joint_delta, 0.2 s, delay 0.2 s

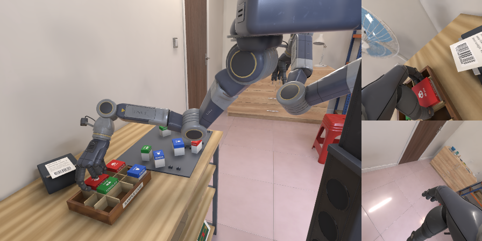R joints -54 64 46 97 -49 -97 -16, 533 -64 1058, 0 0 -100, 100 0 0, 96, tips 15 -12 123, 21 106 124, 4 106 125, -13 107 122, -28 104 102. L joints 51 44 45 68 -64 -86 62, 93 696 842, -1 -4 -100, 93 -38 0, 62, tips 15 -5 124, 24 -83 125, 6 -82 125, -10 -43 56, -22 -42 51. Torso joints 582. Base. Camera -450 377 1259, 93 4 -37, 2 -100 -5

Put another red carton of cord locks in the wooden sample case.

R501500500500500500499500 L484504490537500479461508t500500500i500495500m500494500r500502506l501502506 B500500500
